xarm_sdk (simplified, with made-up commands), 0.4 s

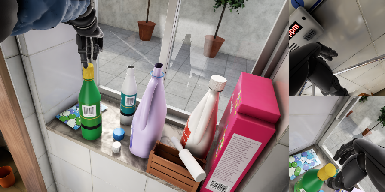R 458 -412 351, 1 1 -100, 94 33 1, 45, tips 17 16 124, 26 78 125, 6 78 124, -13 40 67. L 478 250 477, 0 0 -100, -100 0 0, 96, tips 17 13 122, 29 -106 123, 6 -107 125, -18 -107 121. Camera -23 -793 630, 78 28 -56, 40 -91 11
right.set_servo_cartesian([457.7, -411.6, 351.1, 179.4, -0.3, 109.2])
right.set_gripper_position(401)
right.move_thumb(16.9, 16.0, 123.7)
right.move_index(26.4, 77.9, 124.7)
right.move_middle(5.6, 77.6, 124.3)
right.move_ring(-13.1, 40.1, 67.3)
left.set_servo_cartesian([477.6, 250.0, 476.9, 179.9, 0.0, -90.0])
left.set_gripper_position(850)
left.move_thumb(16.9, 12.7, 122.0)
left.move_index(29.1, -106.0, 123.5)
left.move_middle(5.6, -106.9, 124.6)
left.move_ring(-18.0, -107.0, 121.0)

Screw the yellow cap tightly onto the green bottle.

right.set_servo_cartesian([456.2, -406.0, 338.8, 179.5, -0.3, 109.2])
right.set_gripper_position(403)
right.move_thumb(17.0, 16.2, 123.7)
right.move_index(26.5, 78.0, 124.7)
right.move_ring(-13.1, 40.2, 67.6)
left.set_servo_cartesian([478.0, 249.9, 476.8, 180.0, 0.0, -90.0])
